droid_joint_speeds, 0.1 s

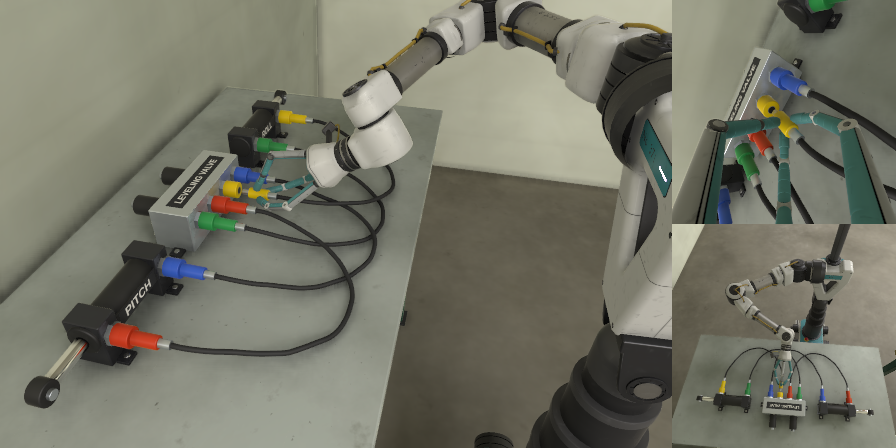R joints 96 63 -107 124 -157 63 89, 644 -256 59, 83 -6 -55, -55 5 -83, 15, tips 0 -12 197, 16 7 199, -11 7 199. Torso joints 300. Base. Camera 295 543 644, 19 -77 -61, -97 -24 0

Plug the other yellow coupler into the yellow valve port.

[-0.01, -0.06, 0.02, -0.11, 0.03, -0.05, -0.03, 0.77, 0.000, 0.000, 0.000, 0.000, 0.000, 0.000, 0.000, 0.000, 0.000, 0.000, 0.000, 0.000, 0.00]
